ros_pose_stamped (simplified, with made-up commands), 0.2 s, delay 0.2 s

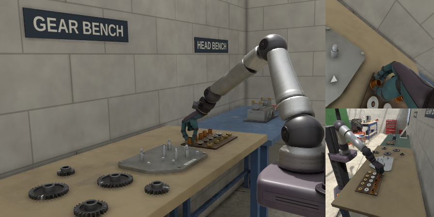R 617 -231 887, 0 0 -100, 100 -1 0, 15, tips 15 32 124, 24 62 125, 6 60 125, -10 40 62, -21 39 57. Base. Camera -200 1017 1241, 61 -78 -14, -79 -61 -3
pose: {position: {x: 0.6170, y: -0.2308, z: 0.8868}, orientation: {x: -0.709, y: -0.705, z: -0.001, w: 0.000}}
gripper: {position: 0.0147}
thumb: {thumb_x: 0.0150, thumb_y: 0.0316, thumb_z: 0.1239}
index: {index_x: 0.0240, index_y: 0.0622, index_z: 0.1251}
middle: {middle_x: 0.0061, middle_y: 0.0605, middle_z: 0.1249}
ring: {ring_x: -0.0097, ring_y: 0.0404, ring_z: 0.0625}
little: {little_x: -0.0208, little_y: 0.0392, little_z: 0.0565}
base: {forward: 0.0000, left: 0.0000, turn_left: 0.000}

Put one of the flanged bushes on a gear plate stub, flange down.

pose: {position: {x: 0.6187, y: -0.1729, z: 0.9302}, orientation: {x: -0.709, y: -0.705, z: -0.001, w: 0.000}}
gripper: {position: 0.0000}
thumb: {thumb_x: 0.0160, thumb_y: 0.0418, thumb_z: 0.1209}
index: {index_x: 0.0231, index_y: 0.0556, index_z: 0.1233}
middle: {middle_x: 0.0061, middle_y: 0.0556, middle_z: 0.1231}
ring: {ring_x: -0.0097, ring_y: 0.0405, ring_z: 0.0586}
little: {little_x: -0.0207, little_y: 0.0397, little_z: 0.0537}
